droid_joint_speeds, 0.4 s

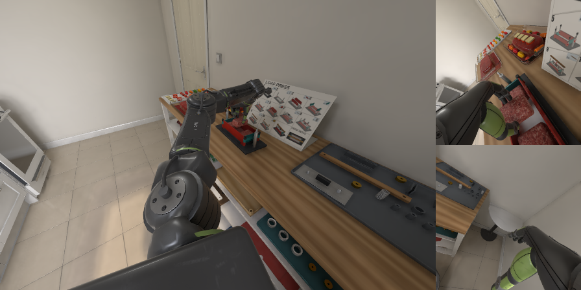R joints 155 72 -91 123 -68 107 -126, 281 -285 365, 0 0 -100, 100 0 0, 96, tips 15 -12 123, 21 106 124, 4 106 125, -13 107 122, -28 104 102. L joints 111 73 -114 55 60 -85 81, 410 744 117, -1 1 -100, 17 -99 -1, 46, tips 15 -17 124, 24 -77 125, 6 -77 125, -10 -42 58, -21 -40 53. Torso joints 395. Base. Head 71 37. Camera 49 83 498, 26 75 -61, 94 -33 0

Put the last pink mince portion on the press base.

[0.00, 0.00, 0.00, 0.00, 0.00, 0.00, 0.00, 0.00, 0.000, 0.000, 0.000, 0.000, 0.000, 0.000, 0.000, 0.000, 0.000, 0.000, 0.000, 0.000, 0.000, 0.000, 0.000, -0.08, -0.02, 0.00, -0.04, 0.04, 0.05, -0.01, 0.68, 0.000, 0.000, 0.000, 0.000, 0.003, -0.003, 0.000, 0.003, -0.001, -0.001, -0.003, -0.002, -0.001, -0.003, -0.002, 0.000, 0.000, 0.000, 0.000, 0.00, 0.00]
